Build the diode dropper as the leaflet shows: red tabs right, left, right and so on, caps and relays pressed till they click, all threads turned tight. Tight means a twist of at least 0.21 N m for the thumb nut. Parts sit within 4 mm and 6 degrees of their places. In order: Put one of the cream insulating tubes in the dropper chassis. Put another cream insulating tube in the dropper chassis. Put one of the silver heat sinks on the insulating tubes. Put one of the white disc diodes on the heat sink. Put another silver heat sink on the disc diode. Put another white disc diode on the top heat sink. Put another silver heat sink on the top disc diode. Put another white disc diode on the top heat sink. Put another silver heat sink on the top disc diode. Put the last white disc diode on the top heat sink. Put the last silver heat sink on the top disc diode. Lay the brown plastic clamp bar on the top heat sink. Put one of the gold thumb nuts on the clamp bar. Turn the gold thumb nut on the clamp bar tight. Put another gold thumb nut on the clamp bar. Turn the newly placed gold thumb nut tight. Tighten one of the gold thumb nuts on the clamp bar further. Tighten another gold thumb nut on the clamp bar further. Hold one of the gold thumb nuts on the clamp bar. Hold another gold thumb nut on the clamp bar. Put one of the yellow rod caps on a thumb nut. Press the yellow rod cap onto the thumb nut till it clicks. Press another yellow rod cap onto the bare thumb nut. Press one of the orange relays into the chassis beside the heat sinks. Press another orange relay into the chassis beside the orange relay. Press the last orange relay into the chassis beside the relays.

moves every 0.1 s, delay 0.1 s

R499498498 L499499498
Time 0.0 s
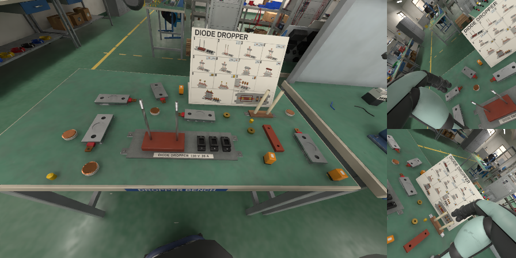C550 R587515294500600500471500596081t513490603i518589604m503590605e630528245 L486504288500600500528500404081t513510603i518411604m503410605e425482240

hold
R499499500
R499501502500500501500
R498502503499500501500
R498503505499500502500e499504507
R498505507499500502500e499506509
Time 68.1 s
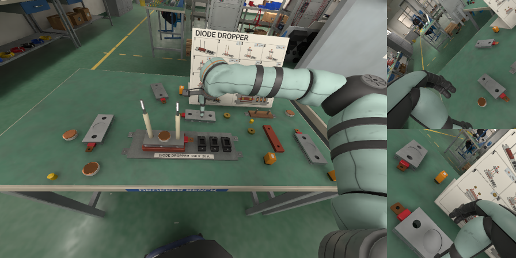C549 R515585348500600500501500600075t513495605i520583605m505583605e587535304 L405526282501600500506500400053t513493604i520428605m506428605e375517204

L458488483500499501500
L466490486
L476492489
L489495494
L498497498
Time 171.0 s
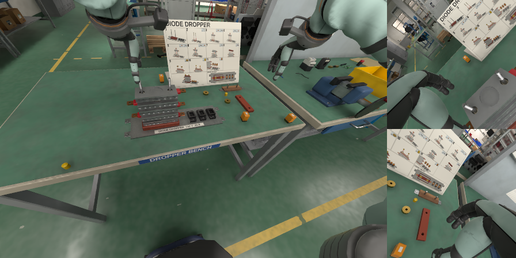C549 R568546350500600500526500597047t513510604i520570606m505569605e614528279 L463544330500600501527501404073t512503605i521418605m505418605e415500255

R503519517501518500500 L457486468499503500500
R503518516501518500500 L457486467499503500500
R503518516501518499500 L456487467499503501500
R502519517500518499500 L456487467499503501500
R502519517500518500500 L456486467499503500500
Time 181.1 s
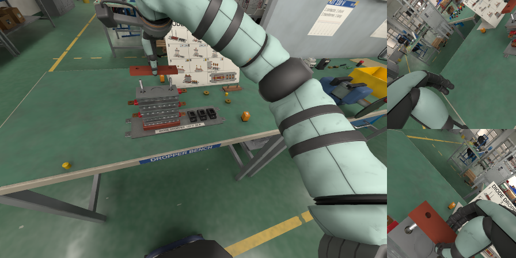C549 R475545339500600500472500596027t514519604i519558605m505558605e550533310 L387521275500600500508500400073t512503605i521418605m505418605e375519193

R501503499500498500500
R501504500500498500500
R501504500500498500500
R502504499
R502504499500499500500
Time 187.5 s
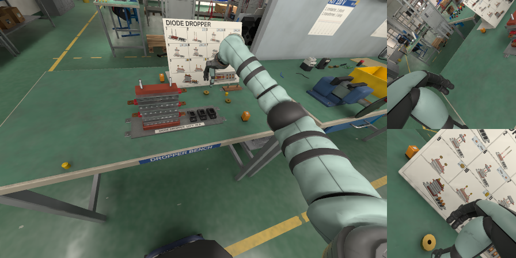C549 R525583394500600499471501596047t513509604i520569605m505569605e569558310 L387521275500600500508500400073t512503605i521418605m505418605e375519193

R500507500
hold
R500499498
hold
R500499498
R500504498500501500500
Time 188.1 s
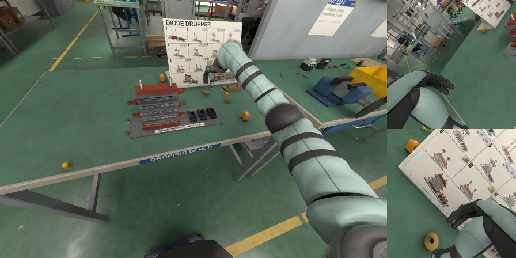C549 R525586394500600500471500596047t513509604i520569605m505569605e569560310 L387521275500600500508500400073t512503605i521418605m505418605e375519193

R500509499
R500513499
R500515499
R500515499
R500514498
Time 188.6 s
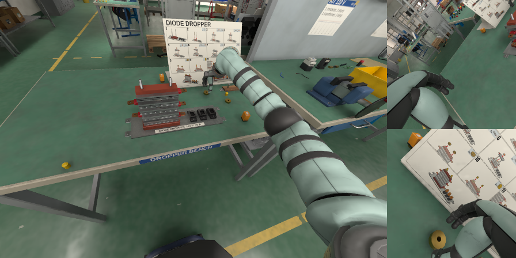C549 R525592394500600500472500596047t513509604i520569605m505569605e568563309 L387521275500600500508500400073t512503605i521418605m505418605e375519193

R501509498
R501504499
R501501499
hold
hold
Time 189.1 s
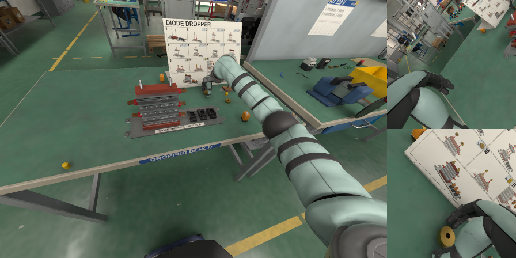C549 R525597394500600500472500596047t513509604i520569605m505569605e568566308 L387521275500600500508500400073t512503605i521418605m505418605e375519193

hold
hold
hold
R500498498
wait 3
Rt500505500i500495500m500495500
hold
Rt500505500i500495500m500495500
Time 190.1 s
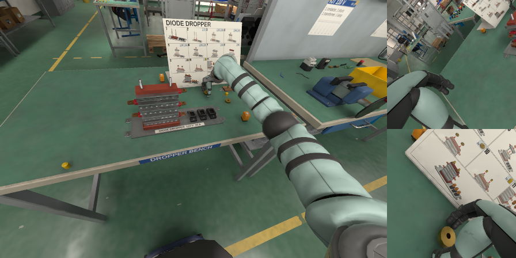C549 R525597394500600500472500596043t513511604i520567605m505566605e568566308 L387521275500600500508500400073t512503605i521418605m505418605e375519193

Rt500504500i500495500m500495500
Rt500504500i500495500m500495500
Rt500504500i500495500m500495500
Rt500504500i500495500m500495500
Rt500504500i500495500m500495500
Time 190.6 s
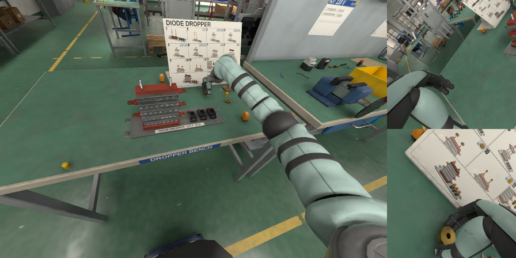C549 R525597394500600500472500596029t513517605i520559605m505559605e568566308 L387521275500600500508500400073t512503605i521418605m505418605e375519193

Rt500504500i500495500m500495500
Rt500502500i500495500m500499500
Rt499500500i500497500
Rt500508498i499497499m500496498
Rt501515496i499495498m500492497
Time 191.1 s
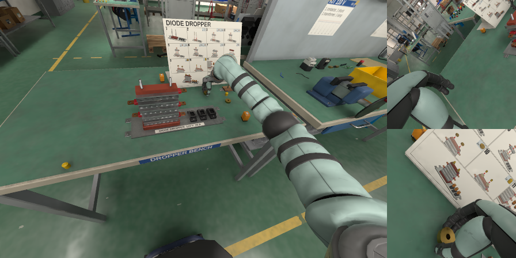C549 R525597394500600500472500596024t513518605i520554606m505556606e568566309 L387521275500600500508500400073t512503605i521418605m505418605e375519193

Rt501515496
Ri499494498
hold
R501494498m499492497
R501488498
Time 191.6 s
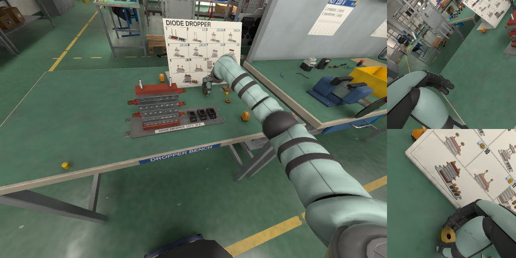C549 R525597394500600500472500596021t513521604i520554605m506556605e568566308 L387521275500600500508500400073t512503605i521418605m505418605e375519193

R498480496
R495472493
R489466487
R481462479
R475461474t501514496
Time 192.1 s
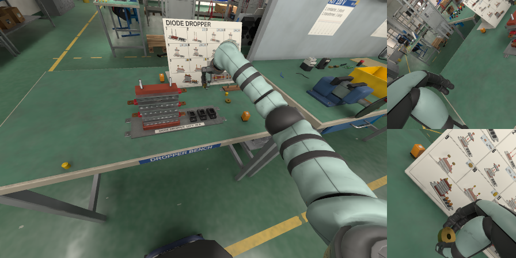C549 R521584390500600500472500596021t513521604i520554605m505555605e569561309 L387521275500600500508500400073t512503605i521418605m505418605e375519193

R472463471t501516496i499493498m500491497
R471464470t501518495i499492497m500490496
R470464470t501519494i499491497
R470463470
R470463469i499492498
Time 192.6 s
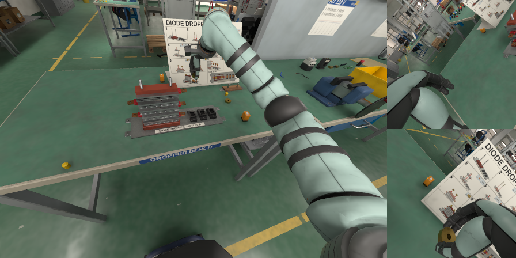C549 R505565375500600501472499596021t513521604i520553605m505555605e565554311 L387521275500600500508500400073t512503605i521418605m505418605e375519193

R471464469
R471464470
R471465470
R469468468
R468473467
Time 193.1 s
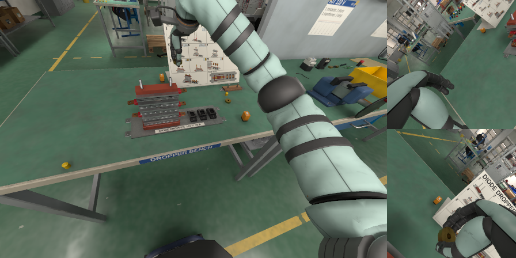C549 R488546359500600500472500596020t513521604i520554605m505555605e555542311 L387521275500600500508500400073t512503605i521418605m505418605e375519193

R467480465
R468487466
R472494469
R476499474
R480502478
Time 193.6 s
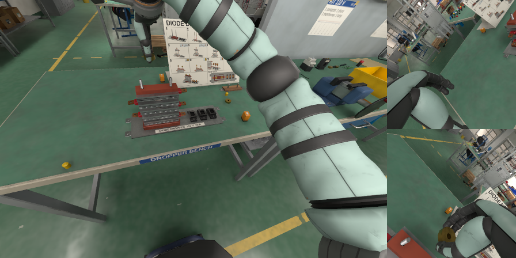C549 R470539342500600500472500596020t513521604i520554605m505555605e542532309 L387521275500600500508500400073t512503605i521418605m505418605e375519193

R486504484
R494507491
R498506495
hold
R502499499
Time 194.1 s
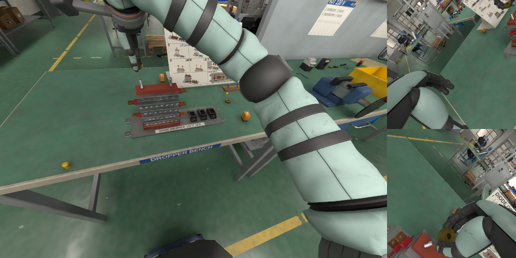C549 R464542336500600500472500596020t513521604i520554605m505555605e538532308 L387521275500600500508500400073t512503605i521418605m505418605e375519193

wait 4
R502499500
hold
hold
hold
Rt503518495i498491497m500491497
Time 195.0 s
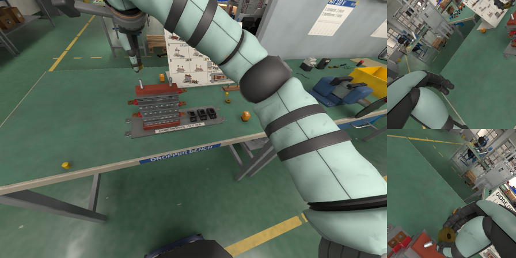C549 R465543336500600500472500596020t513521604i520554605m505555605e538532308 L387521275500600500508500400073t512503605i521418605m505418605e375519193

hold
hold
Rt501518495i499491497
Rt500518495
Rt499518495
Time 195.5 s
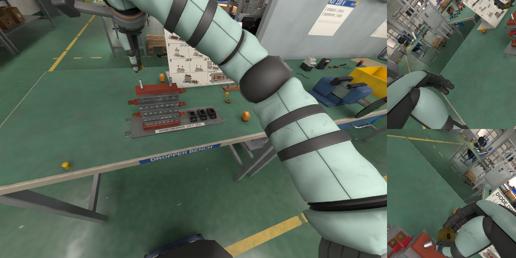C549 R465543336500600500472500596021t514521604i520554605m505555605e538532308 L387521275500600500508500400073t512503605i521418605m505418605e375519193

hold
hold
hold
R502503499
R502509499
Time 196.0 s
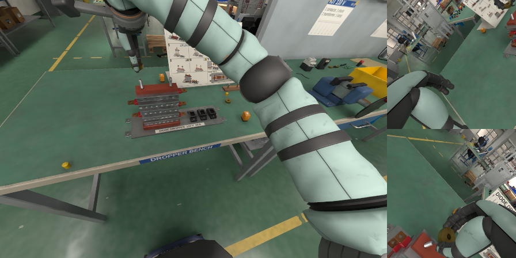C549 R465543336500600500472500596021t512521604i520553605m505555605e538532308 L387521275500600500508500400073t512503605i521418605m505418605e375519193

R501511499501500499500
R501511498
R501509498
R501507499
R501504499
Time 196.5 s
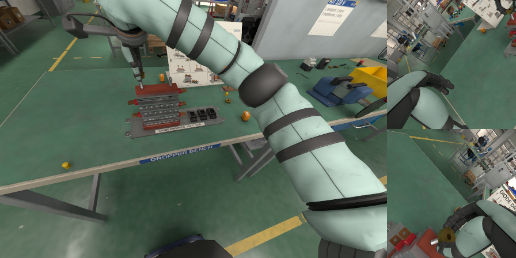C549 R464549336501600501472499596021t512521604i520553605m505555605e539536309 L387521275500600500508500400073t512503605i521418605m505418605e375519193

R502502499
hold
hold
hold
R501503499
R502508499
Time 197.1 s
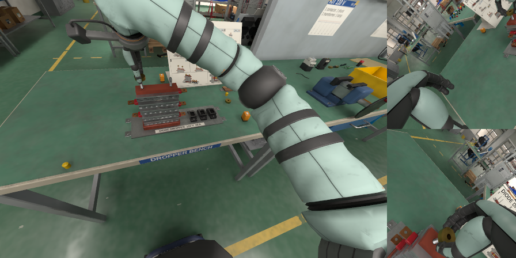C549 R464551336501600501472499596021t512521604i520553605m505555605e540537309 L387521275500600500508500400073t512503605i521418605m505418605e375519193

R502509499
R501508499
R501506499
R502503499
hold
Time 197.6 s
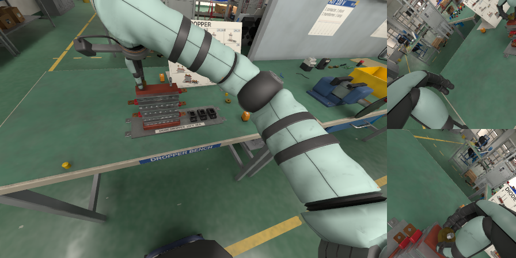C549 R464556336501600501472499596021t512521604i520553605m505555605e540540309 L387521275500600500508500400073t512503605i521418605m505418605e375519193

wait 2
Rt501509498i499496499m500495499
Rt499500500i500499500m500499500
Rt500499500i500501500m500501500
Rt500499500i500501500m500502500
Rt500498500i500502500m500502500
Rt500498500i500503500m500503500
Rt500492500i500510500m500508500
Rt500488500i500515500m500513500
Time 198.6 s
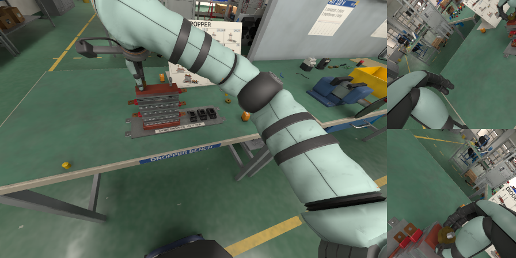C549 R465556336501600501472499596027t513518605i520556605m506558606e540541309 L387521275500600500508500400073t512503605i521418605m505418605e375519193

Rt500487500i500516500m500514499
hold
hold
hold
hold
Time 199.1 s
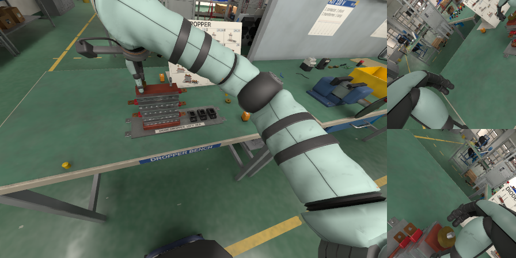C549 R465556336501600501472499596057t512504605i520574605m506574605e540541309 L387521275500600500508500400073t512503605i521418605m505418605e375519193

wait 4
R501499500
hold
R502499500
R502499500
R501499501
